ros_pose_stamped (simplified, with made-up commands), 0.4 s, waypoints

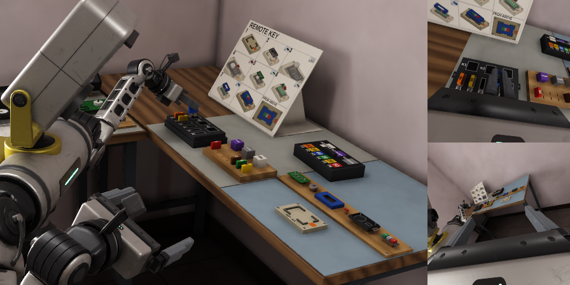R 327 -263 289, 38 91 -15, 83 -41 -37, 110. L 222 792 105, 66 49 -57, 59 -81 0, 7. Base. Camera 502 -1175 792, -10 92 -37, 99 13 7
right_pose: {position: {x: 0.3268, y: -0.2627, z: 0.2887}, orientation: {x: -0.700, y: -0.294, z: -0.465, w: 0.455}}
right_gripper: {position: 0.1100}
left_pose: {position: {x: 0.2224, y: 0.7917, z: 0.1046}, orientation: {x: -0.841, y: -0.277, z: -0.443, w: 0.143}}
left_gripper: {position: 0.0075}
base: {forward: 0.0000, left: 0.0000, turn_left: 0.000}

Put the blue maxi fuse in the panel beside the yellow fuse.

right_pose: {position: {x: 0.3269, y: -0.2627, z: 0.2887}, orientation: {x: -0.700, y: -0.294, z: -0.465, w: 0.455}}
left_pose: {position: {x: 0.2026, y: 0.8174, z: 0.0857}, orientation: {x: -0.840, y: -0.279, z: -0.442, w: 0.146}}
left_gripper: {position: 0.0004}
base: {forward: -0.0001, left: 0.0000, turn_left: 0.000}
